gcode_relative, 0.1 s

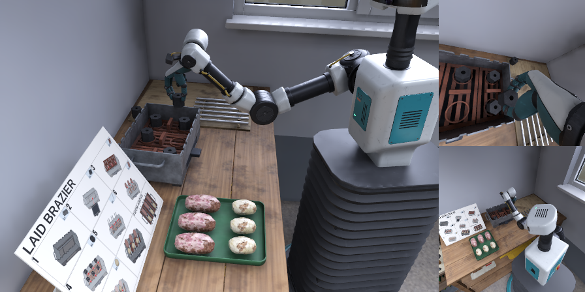R 629 -299 997, -10 10 -99, 68 -72 -14, 35, tips 15 22 124, 23 72 125, 6 71 125, -10 42 56, -22 42 51. Base. Camera 633 838 1561, -12 -82 -57, -99 12 3

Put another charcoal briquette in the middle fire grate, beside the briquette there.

G91 G1 X1.4 Y23.7 Z-3.3 A0.0 B0.0 C0.5 S20.5
